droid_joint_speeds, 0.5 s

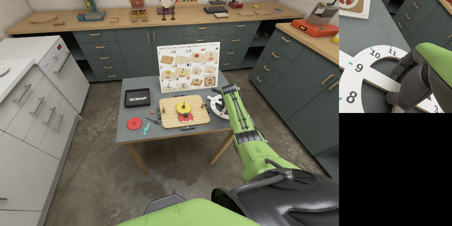R joints 30 32 60 -67 47, 574 -520 21, -2 -1 -100, 53 -85 0, 18, tips 15 31 124, 23 64 125, 6 65 125, -10 44 55. Torso joints 771. Base. Camera 123 -21 669, 59 -17 -79, -27 -96 0

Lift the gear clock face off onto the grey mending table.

[0.01, 0.00, -0.01, 0.01, 0.00, 0.69, -0.004, -0.064, 0.019, 0.003, 0.047, 0.011, 0.001, 0.038, 0.011, 0.000, -0.001, 0.002, 0.000, 0.000, 0.000, 0.000]
